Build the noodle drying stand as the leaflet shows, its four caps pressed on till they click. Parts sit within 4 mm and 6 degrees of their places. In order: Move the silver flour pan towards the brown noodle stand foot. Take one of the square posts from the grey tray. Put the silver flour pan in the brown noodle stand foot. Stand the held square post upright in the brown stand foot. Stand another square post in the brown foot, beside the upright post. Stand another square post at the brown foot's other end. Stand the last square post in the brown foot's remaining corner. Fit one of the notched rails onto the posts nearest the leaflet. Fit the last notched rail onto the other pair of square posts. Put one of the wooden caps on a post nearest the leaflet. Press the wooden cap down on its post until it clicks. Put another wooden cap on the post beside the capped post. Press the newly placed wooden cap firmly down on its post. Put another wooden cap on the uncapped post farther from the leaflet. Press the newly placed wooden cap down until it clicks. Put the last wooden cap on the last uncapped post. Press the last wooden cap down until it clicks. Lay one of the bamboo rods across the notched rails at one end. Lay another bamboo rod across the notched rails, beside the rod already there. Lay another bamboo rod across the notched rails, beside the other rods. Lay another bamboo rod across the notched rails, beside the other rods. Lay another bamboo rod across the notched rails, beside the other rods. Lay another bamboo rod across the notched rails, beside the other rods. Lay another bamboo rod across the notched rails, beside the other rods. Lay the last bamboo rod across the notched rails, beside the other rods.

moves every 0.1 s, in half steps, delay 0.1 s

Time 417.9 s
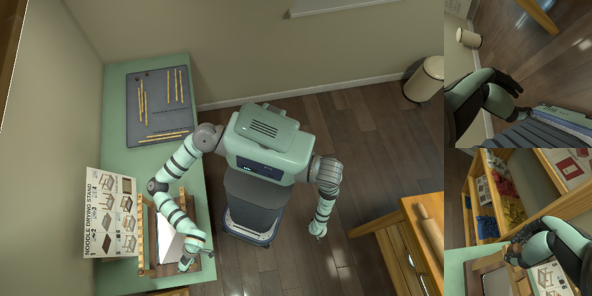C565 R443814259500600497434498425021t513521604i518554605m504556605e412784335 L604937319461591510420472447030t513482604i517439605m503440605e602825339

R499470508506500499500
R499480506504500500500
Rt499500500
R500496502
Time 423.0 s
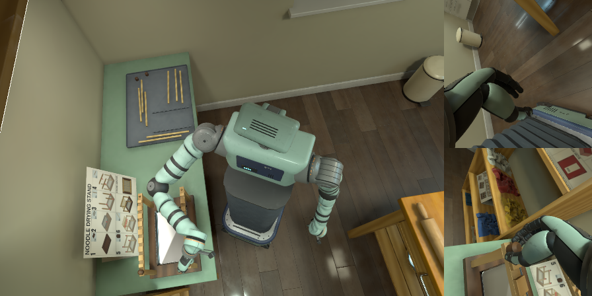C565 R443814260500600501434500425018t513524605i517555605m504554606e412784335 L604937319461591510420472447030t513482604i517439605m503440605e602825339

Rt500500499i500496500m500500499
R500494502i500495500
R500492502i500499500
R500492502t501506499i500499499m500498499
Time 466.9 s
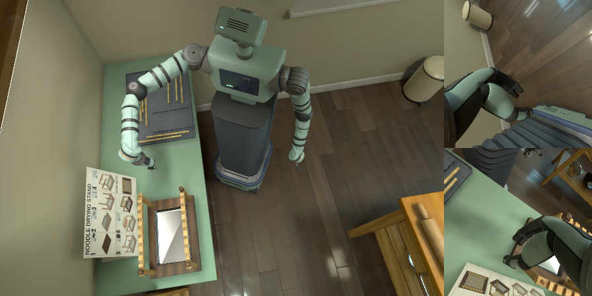C565 R385805371447584509584554492031t513518605i518561605m503562605e387751438 L587937425461591510420472447030t513482604i517439605m503440605e586825444

R418516587515484531500
R422518588517482528500
R425518592519480528500
R425518594521480526500e478494564
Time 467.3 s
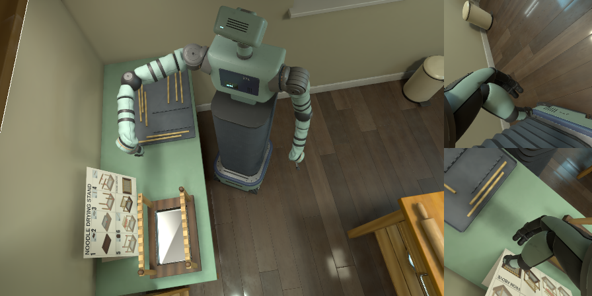C565 R366809389428569510569571509031t513518605i518561605m503562605e380751451 L587936425461591510420472447030t513482604i517439605m503440605e586825444

R427518596521478526500e482492562
R431518597523476526500
R436518599524474524500
R438520603526472521500
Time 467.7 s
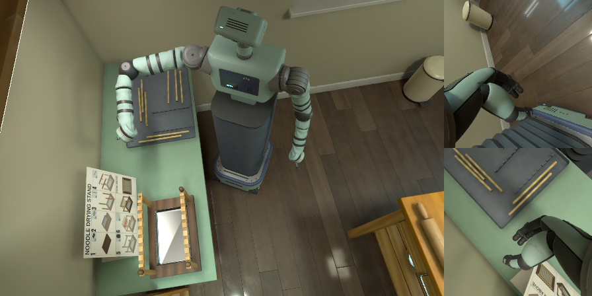C565 R349813410414551505550580532031t513518605i518561605m503562605e376749466 L587936425461591510420472447030t513482604i517439605m503440605e586825444

R440518602526470521500
R444520604528468519500
R446522608530466517500
R451522609534464517500
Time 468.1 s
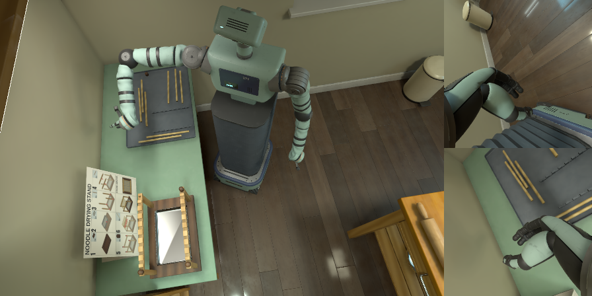C565 R335817433407537493527577557031t513518605i518561605m503562605e375748482 L587936425461591510420472447030t513482604i517439605m503440605e586825444

R457522611536460515500
R461524612537458510500
R467524612541458508500
R475522609543456506500
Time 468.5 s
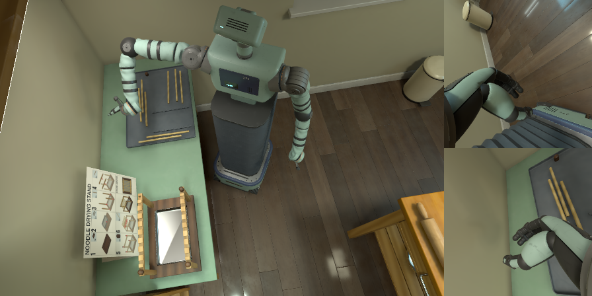C565 R325823457409532474498560580031t513518605i518561605m503562605e376744495 L587936425461591510420472447030t513482604i517439605m503440605e586825444

R483522608542456502500
R490524605542456500500
R496524603544456496500
R504522600544458494500
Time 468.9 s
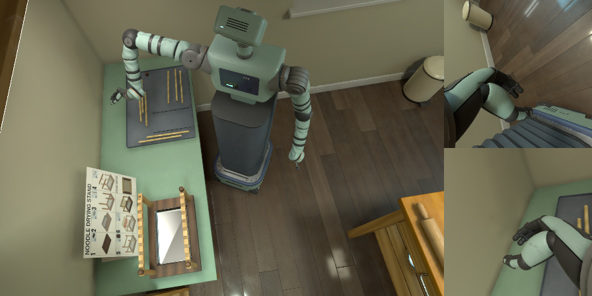C565 R320830481420542456468531589031t513518605i518561605m503562605e379740503 L587936425461591510420472447030t513482604i517439605m503440605e586825444

R512522597543458492500
R518522597545458487500
R524520598545460485500
R530522598545460483500
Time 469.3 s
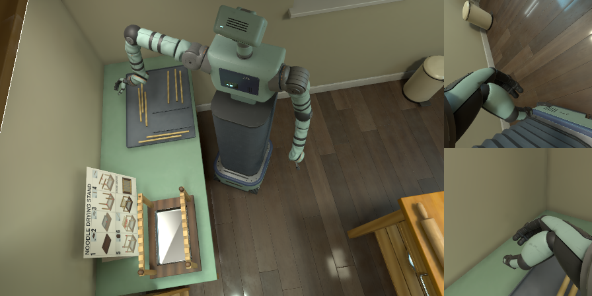C565 R323836503440563451440505580031t513518605i518561605m503562605e381739508 L587936425461591510420472447030t513482604i517439605m503440605e586825444

R534524597544462481500
R540524599544464479500
R544526598542464478500
R546530596542466476500
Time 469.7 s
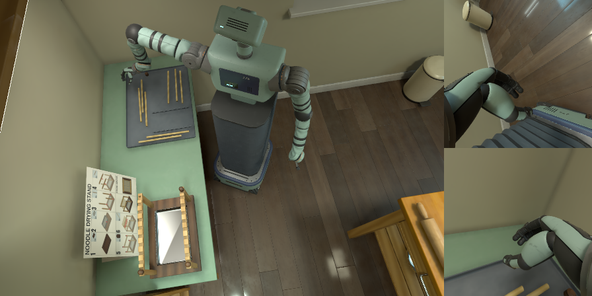C565 R331843526464585462419491558031t513518605i518561605m503562605e381741511 L587936425461591510420472447030t513482604i517439605m503440605e586825444

R547534592540470476500e499536506
R549538588538472476500e498544504
R546540578534474479500
R539536566528480483500
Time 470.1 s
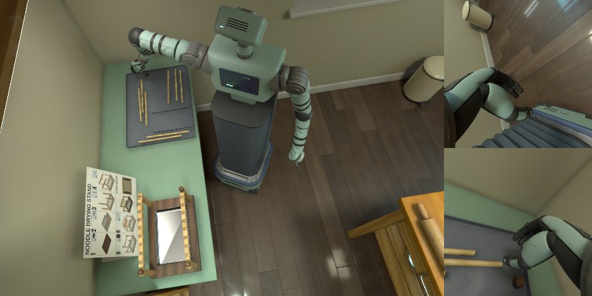C565 R342852547488598484406494533031t513518605i518561605m503562605e381750513 L587936425461591510420472447030t513482604i517439605m503440605e586825444

R531532551523484486500
R519528526513492493500
R509524507506498497500
R502514498
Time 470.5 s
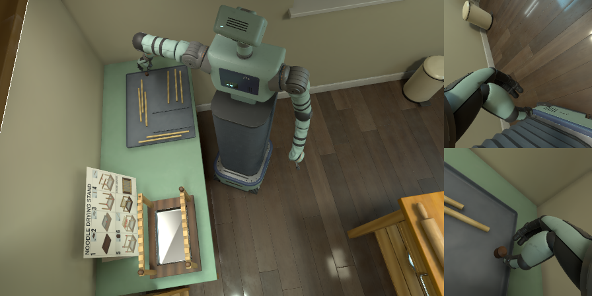C565 R349860560500600499402500521031t513518605i518561605m503562605e382759515 L587936425461591510420472447030t513482604i517439605m503440605e586825444

hold
hold
hold
hold
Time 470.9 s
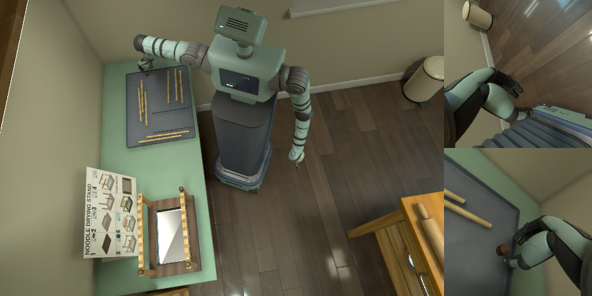C565 R349863560500600500402500520031t513518605i518561605m503562605e383761515 L587936425461591510420472447030t513482604i517439605m503440605e586825444

hold
R502496496
R501496494
hold
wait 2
